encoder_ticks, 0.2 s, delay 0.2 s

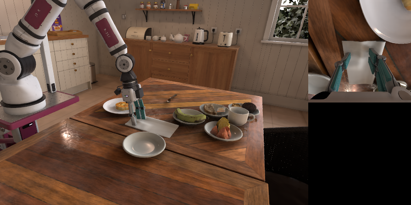R joints -27 33 -4 117 -1 18 25, 793 195 16, 20 5 -98, -1 100 4, 50. Torso joints 294. Camera 1187 -468 422, -40 83 -39, 90 44 4
1743,2428,2008,3382,2035,2250,2328,50,294

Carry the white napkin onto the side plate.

1747,2419,2010,3375,2036,2271,2325,49,294
